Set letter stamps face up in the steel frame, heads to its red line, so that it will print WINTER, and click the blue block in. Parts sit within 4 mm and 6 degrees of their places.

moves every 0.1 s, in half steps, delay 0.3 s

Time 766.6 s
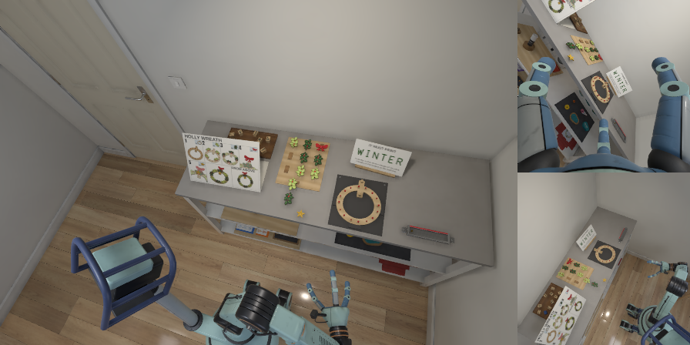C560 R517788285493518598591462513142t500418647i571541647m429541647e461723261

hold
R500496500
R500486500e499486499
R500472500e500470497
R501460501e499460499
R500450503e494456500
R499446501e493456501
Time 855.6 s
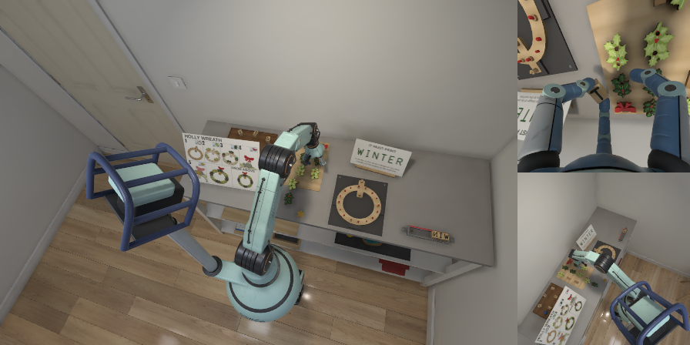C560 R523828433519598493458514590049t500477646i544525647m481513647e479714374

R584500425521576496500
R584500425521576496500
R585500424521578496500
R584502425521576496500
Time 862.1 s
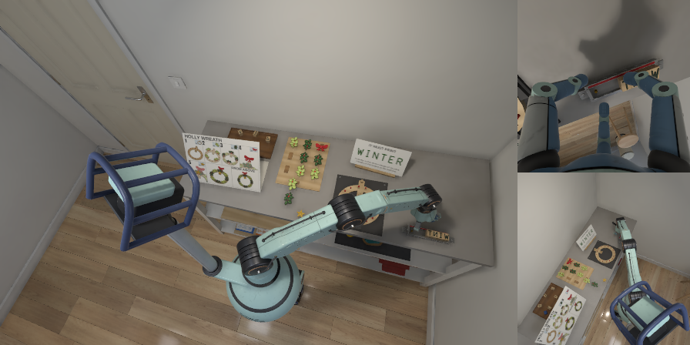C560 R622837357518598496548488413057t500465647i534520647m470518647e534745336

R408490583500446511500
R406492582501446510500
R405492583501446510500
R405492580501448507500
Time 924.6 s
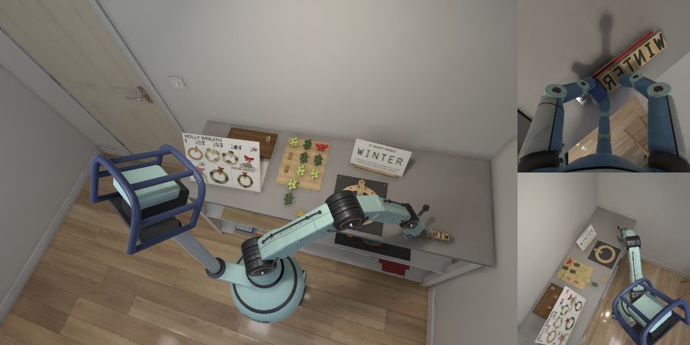C560 R619845347540592504517497401038t500476647i529517647m481513647e530728332

R501506510480500505500
R501506507482500504500t500502498m499498499
R500504503489502503500t500503497m499497498
Rm498496498
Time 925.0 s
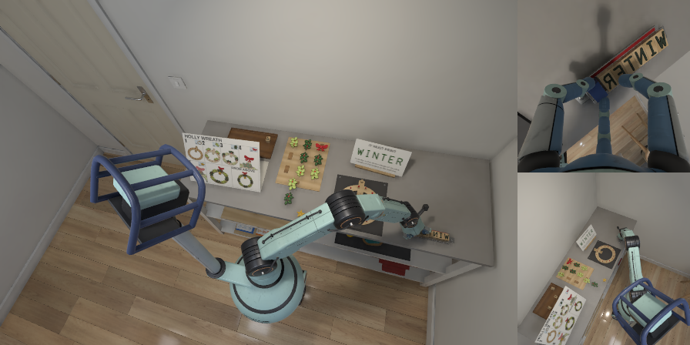C560 R618846347538592498517491402038t500476648i529517647m481512647e531729333

R500504500t500505497m499494497
Rt500506498m499492498
Rt500506500m500491499
hold
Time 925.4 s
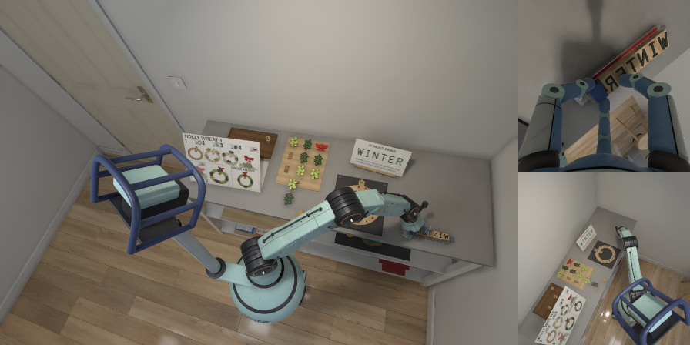C560 R619847347536593490517483403039t500476646i529517647m480513646e531732336

Rt500489500i502501500m492505500
Rt500487497m491506498
Rt500491495m493506497
Rt500493498m491507498
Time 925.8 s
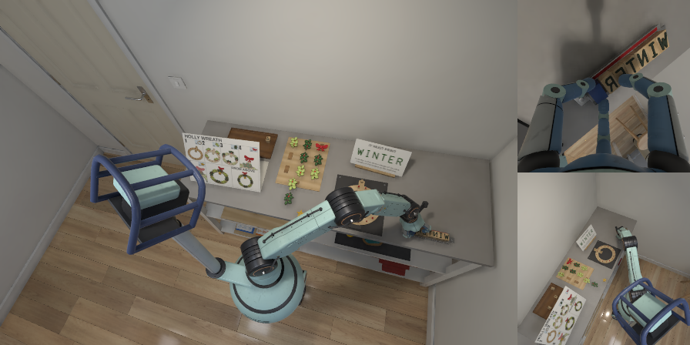C560 R619847347536593490517483403039t500477647i529517647m478512646e531732336

Rt500499502m497502501
Rt500500503m500499502
Rm503497503
Rt500502501
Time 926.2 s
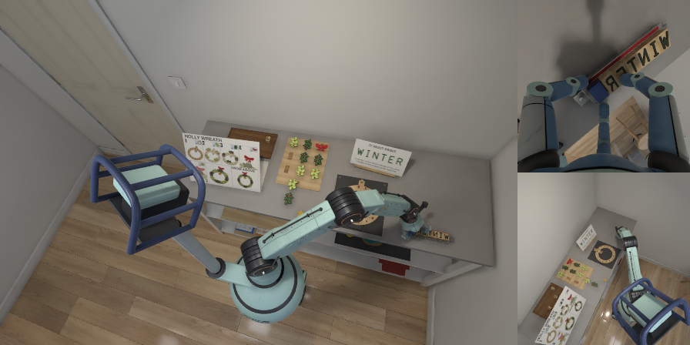C560 R619848347536593490517483403054t500466643i531518647m470518643e531732336

Rt500501501
hold
hold
hold
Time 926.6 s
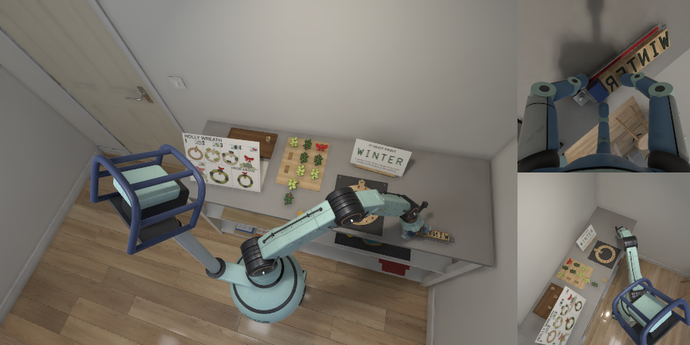C560 R619848347536593490517483403054t500466646i531518647m470518646e531732336

R500490500t500505500i495498500m504497500
R500480500
R499476499500500503500t500505500i495498500m505498500
R497478500501500507500t500505500i496497500m505498500
R499484501504500513500t500505500i496497500m505498500
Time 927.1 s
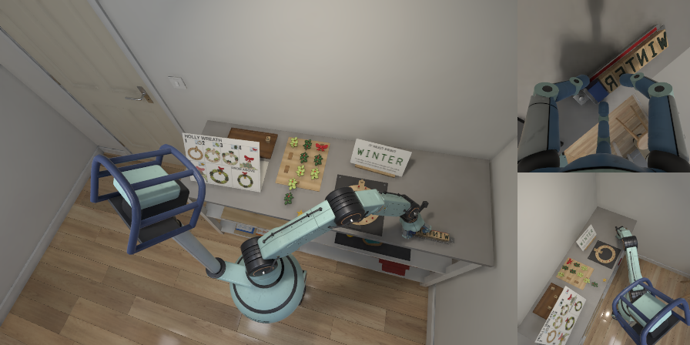C560 R619846347536593490517483403049t500469647i529517647m472516647e531731336

R499488501505500520500t500505500i496497500m504497500
R499494501507500524500t500505500i495497500m504497500
R499498501508500526500t500505500i495498500m504497500
R499502501508500526500t500505500i495498500m505497500
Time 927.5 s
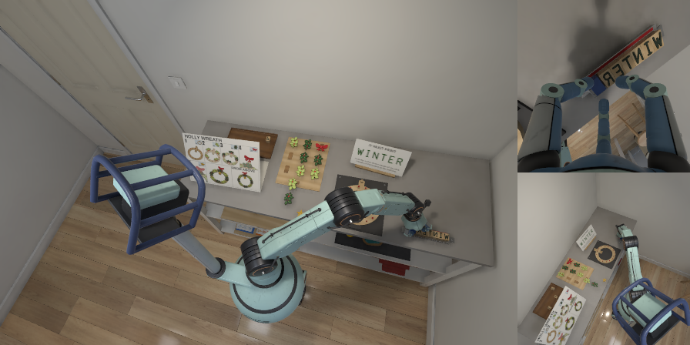C560 R618842347529595491518486403037t500475647i524514647m478513647e531730335

R499504501508498526500t500505500i495497500m505498500
R499504501507498519500t500505500i496497500m505497500
R499504501505500514500t500505500i496497500m505497500
R499504501504500510500t500505500i495497500m505497500
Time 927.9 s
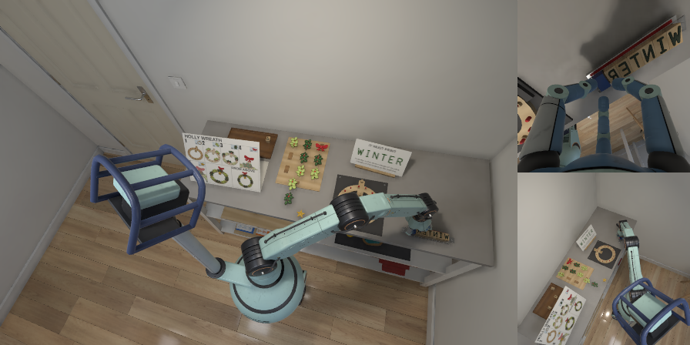C560 R617842348511599496520494402025t500481647i519511647m483510647e535736333

R500506500503500506500t500505500i495497500m505497500
R500504500500500503500t500505500i495497500m505497500
R500506500t500505500i495497500m505497500
R500508500t500505500i495497500m505497500
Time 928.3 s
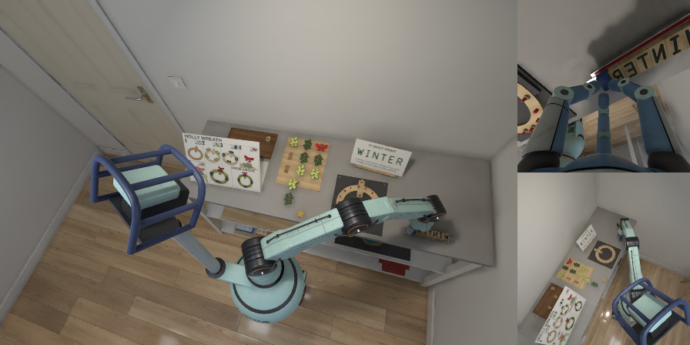C560 R616843348501600500521500402013t500487647i514508647m488507647e538743331

R500508500t500505500i495497500m505497500
R500508500i495497499m504498499
R500508500t500505498i494497497m507496496
R500508500t500506497i494496496m507495496
